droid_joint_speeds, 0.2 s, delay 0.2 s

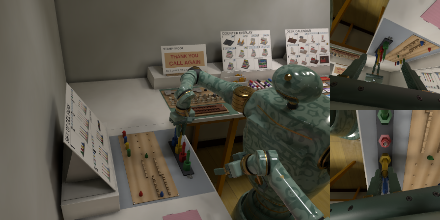R joints 97 84 -77 135 -125 118 -77, 365 -345 121, 0 0 -100, 100 -3 0, 15. L joints 90 38 -66 130 114 -75 20, 385 -7 197, -2 -71 -71, 100 -2 0, 80. Torso joints 225. Base. Camera 990 510 901, -45 -72 -53, -87 50 5

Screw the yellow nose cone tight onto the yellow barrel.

[-0.17, 0.00, 0.18, 0.02, -0.04, 0.02, 2.20, 0.90, 0.00, 0.00, 0.00, 0.00, 0.00, 0.00, 0.00, 0.27, 0.000, 0.000, 0.000, 0.00]
